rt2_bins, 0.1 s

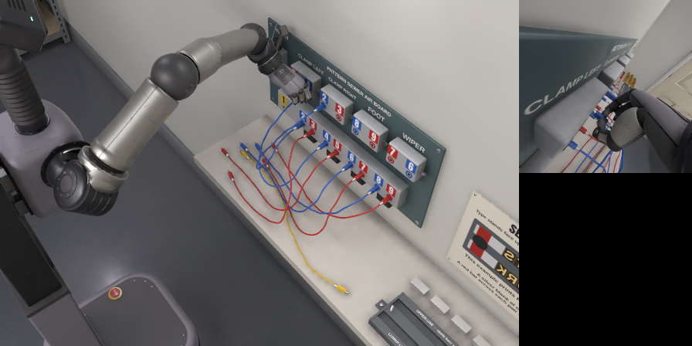R 630 -153 263, 30 -3 -95, 4 -100 4, 0, tips 15 29 91, 15 47 92, 6 38 52, -9 36 46. Base. Camera -61 -953 1269, 36 52 -77, 80 -60 -4

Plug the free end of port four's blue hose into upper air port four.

0 128 128 128 128 128 128 255 128 128 128 128 128 127 128 128 128 128 128 128 128 128 128
